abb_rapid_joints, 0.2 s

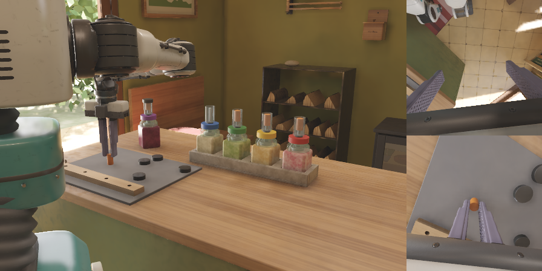R joints 80 43 -91 79 -96 81 71, 537 -276 48, 0 0 -100, -57 -82 0, 19. L joints -29 133 53 127 129 -80 63, 316 197 289, 0 0 -100, 0 100 0, 128. Torso joints 384. Base. Camera -701 -144 439, 91 -33 -27, -34 -94 0
T_ROB_R: MoveAbsJ [79.9,42.6,-90.8,78.7,-95.7,81.0,71.4], vmax, fine, tool0;
T_ROB_R: g_MoveTo 18.5;
T_ROB_L: MoveAbsJ [-28.6,133.3,53.4,127.0,128.9,-79.5,63.3], vmax, fine, tool0;
T_ROB_L: g_MoveTo 128.0;
Set_torso [384.0];
Set_base [0.0,0.0,0.0];

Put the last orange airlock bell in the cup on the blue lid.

T_ROB_R: MoveAbsJ [81.2,44.4,-90.2,79.9,-95.0,82.6,70.6], vmax, fine, tool0;
T_ROB_R: g_MoveTo 10.6;
T_ROB_L: MoveAbsJ [-28.5,133.3,53.4,127.1,128.9,-79.5,63.3], vmax, fine, tool0;
